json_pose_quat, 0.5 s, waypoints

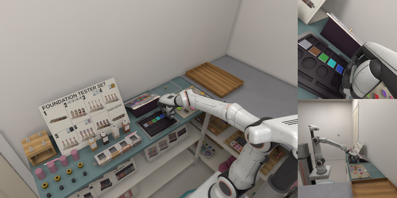R 602 -52 17, 9 -10 -99, 100 -1 9, 9, tips 25 45 155, 25 86 157, 9 64 89, -14 60 80, -31 60 72. Base. Camera -45 585 930, 60 -46 -66, -61 -79 0
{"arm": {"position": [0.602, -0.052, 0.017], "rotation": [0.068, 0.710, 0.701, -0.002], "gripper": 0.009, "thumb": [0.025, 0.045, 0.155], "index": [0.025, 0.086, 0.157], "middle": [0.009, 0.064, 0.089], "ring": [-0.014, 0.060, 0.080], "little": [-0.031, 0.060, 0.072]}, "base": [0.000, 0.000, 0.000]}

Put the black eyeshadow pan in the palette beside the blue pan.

{"arm": {"position": [0.602, -0.053, 0.012], "rotation": [0.014, 0.712, 0.702, -0.001], "gripper": 0.000, "thumb": [0.025, 0.053, 0.152], "index": [0.026, 0.078, 0.154], "middle": [0.009, 0.064, 0.088], "ring": [-0.014, 0.059, 0.080], "little": [-0.030, 0.059, 0.073]}}
